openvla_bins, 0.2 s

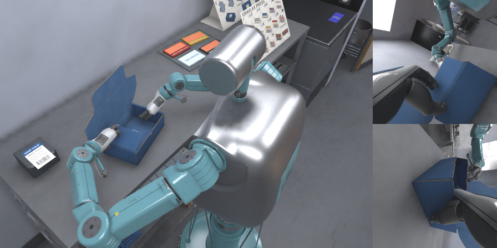R -189 -45 1425, -58 32 75, -46 62 -63, 5, tips 12 47 124, 21 67 124, 4 68 125. L -290 65 1207, -5 14 99, -50 85 -14, 44, tips 15 -16 125, 21 -73 125, 4 -77 125. Base. Camera 1040, 2 -68 -73

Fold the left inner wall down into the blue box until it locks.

128 128 128 128 128 128 2 128 128 128 128 128 128 128 128 128 126 131 142 132 101 146 123 128 128 128 128 127 128 128 128 128 128 128 128
